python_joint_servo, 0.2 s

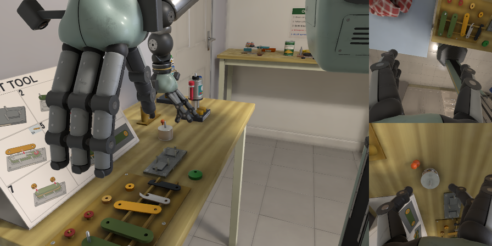R joints 99 21 -121 96 -62 6 -8, 522 -112 931, -1 0 -100, -99 15 1, 76, tips 0 -48 145, 23 103 129, 0 46 147, -23 103 129. L joints 5 124 -3 129 -69 27 -138, 356 432 1147, 0 0 -100, 0 -100 0, 126, tips 0 76 145, 23 -74 147, 0 -74 147, -23 -74 147. Torso joints 817. Base. Camera 201 685 1269, 28 -88 -39, -96 -30 -1
right.servo_j([1.733, 0.369, -2.106, 1.674, -1.087, 0.110, -0.136])
right.gripper.move(0.076)
right.move_thumb(0.000, -0.048, 0.145)
right.move_index(0.023, 0.103, 0.129)
right.move_middle(0.000, 0.046, 0.147)
right.move_ring(-0.023, 0.103, 0.129)
left.servo_j([0.082, 2.159, -0.050, 2.256, -1.204, 0.471, -2.407])
left.gripper.move(0.126)
left.move_thumb(0.000, 0.076, 0.145)
left.move_index(0.023, -0.074, 0.147)
left.move_middle(0.000, -0.074, 0.147)
left.move_ring(-0.023, -0.074, 0.147)
torso.move(0.817)
base.move(0.000, 0.000, 0.000)

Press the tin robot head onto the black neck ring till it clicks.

right.servo_j([1.695, 0.364, -2.120, 1.652, -1.063, 0.083, -0.151])
right.gripper.move(0.069)
right.move_thumb(0.000, -0.044, 0.145)
right.move_middle(0.000, 0.043, 0.147)
right.move_ring(-0.023, 0.103, 0.128)
left.servo_j([0.081, 2.159, -0.049, 2.256, -1.204, 0.472, -2.407])
